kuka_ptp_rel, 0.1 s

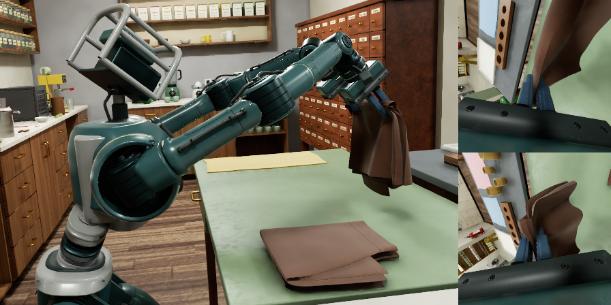R joints 118 13 -95 52 -94 77 -50, 680 -107 1098, 64 0 -77, -77 0 -64, 9. L joints 114 6 -86 42 78 -79 -54, 694 75 1098, 64 -1 -77, -77 1 -64, 8. Torso joints 241. Base. Camera 42 -1191 1238, 20 96 -18, 97 -22 -6

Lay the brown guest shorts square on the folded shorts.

R: PTP_REL {A1 0.02, A2 0.12, A3 0.01, A4 0.14, A5 0.00, A6 -0.01, A7 0.04}
R: GRIP(7.4)
L: PTP_REL {A1 0.03, A2 -0.05, A3 -0.01, A4 0.01, A5 -0.01, A6 -0.03, A7 0.04}
L: GRIP(6.0)
SET_base({forward -5.7, left -16.6, turn_left -0.20})
